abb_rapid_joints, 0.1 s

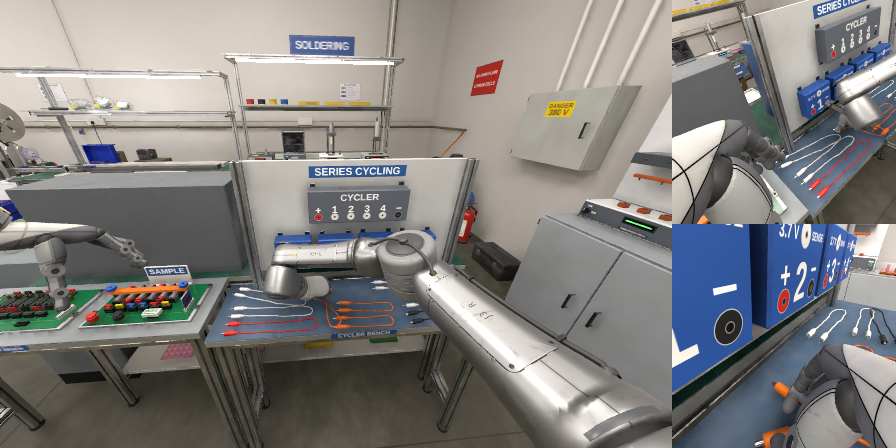R joints 89 12 -93 57 -126 88 -24, 746 20 783, 49 10 -87, 22 -97 2, 12, tips 16 30 122, 18 70 124, 7 47 80, -11 43 71. L joints 35 110 -21 118 125 -53 13, 513 401 1059, -12 -32 -94, -94 34 1, 104, tips 9 10 133, 25 -112 135, 6 -113 135, -11 -113 131. Torso joints 610. Base. Camera 147 -4 1340, 90 -7 -44, -8 -100 0
T_ROB_R: MoveAbsJ [89.3,11.8,-92.8,56.8,-125.8,88.2,-24.0], vmax, fine, tool0;
T_ROB_R: g_MoveTo 11.9;
T_ROB_R: Set_thumb [16.4,30.4,122.4];
T_ROB_R: Set_index [18.1,70.3,124.0];
T_ROB_R: Set_middle [6.6,46.8,79.9];
T_ROB_R: Set_ring [-10.7,43.1,71.0];
T_ROB_L: MoveAbsJ [34.8,109.6,-21.2,118.4,125.3,-53.0,13.0], vmax, fine, tool0;
T_ROB_L: g_MoveTo 103.7;
T_ROB_L: Set_thumb [8.8,10.0,133.1];
T_ROB_L: Set_index [24.9,-112.4,134.9];
T_ROB_L: Set_middle [6.5,-112.6,135.3];
T_ROB_L: Set_ring [-11.3,-113.3,131.3];
Set_torso [610.2];
Set_base [0.0,0.0,0.0];

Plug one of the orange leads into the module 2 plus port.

T_ROB_R: MoveAbsJ [89.3,12.9,-92.4,56.2,-124.7,91.7,-19.5], vmax, fine, tool0;
T_ROB_R: g_MoveTo 10.6;
T_ROB_R: Set_thumb [16.4,31.7,122.3];
T_ROB_R: Set_index [17.9,70.6,123.9];
T_ROB_R: Set_middle [6.4,46.9,79.5];
T_ROB_R: Set_ring [-10.8,43.7,70.2];
Set_base [-0.1,0.0,0.0];
